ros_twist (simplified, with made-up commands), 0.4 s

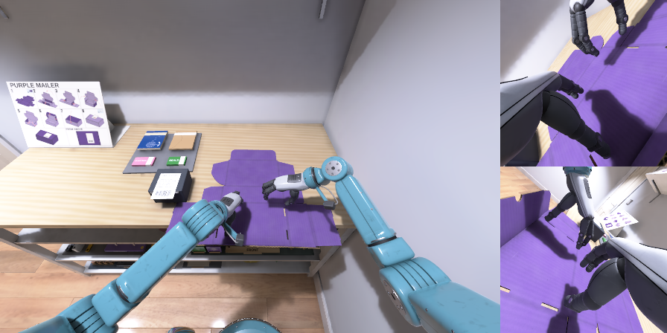R 498 -93 862, 5 21 -98, 22 95 22, 60, tips 15 9 124, 21 84 125, 4 84 125. L 447 55 841, 10 0 -100, -94 32 -9, 96, tips 16 12 123, 21 -105 124, 4 -106 126. Base. Head 0 46. Camera 137 0 1398, 70 0 -72, 0 -100 0

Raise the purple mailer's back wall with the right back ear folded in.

right_twist: {linear: {x: 0.055, y: -0.081, z: 0.018}, angular: {x: 0.34, y: -0.31, z: -0.47}}
right_gripper: {position: 0.059}
right_thumb: {thumb_x: 0.000, thumb_y: 0.000, thumb_z: 0.000}
right_index: {index_x: 0.000, index_y: 0.000, index_z: 0.000}
right_middle: {middle_x: 0.000, middle_y: 0.000, middle_z: 0.000}
left_twist: {linear: {x: -0.010, y: 0.001, z: -0.040}, angular: {x: 0.00, y: 0.07, z: -0.01}}
left_gripper: {position: 0.096}
left_thumb: {thumb_x: 0.000, thumb_y: 0.000, thumb_z: 0.000}
left_index: {index_x: 0.000, index_y: 0.000, index_z: 0.000}
left_middle: {middle_x: 0.000, middle_y: 0.000, middle_z: 0.000}
cmd_vel: {linear: {x: 0.000, y: 0.000}, angular: {z: 0.000}}
head: {pan: 0.00, tilt: 0.00}
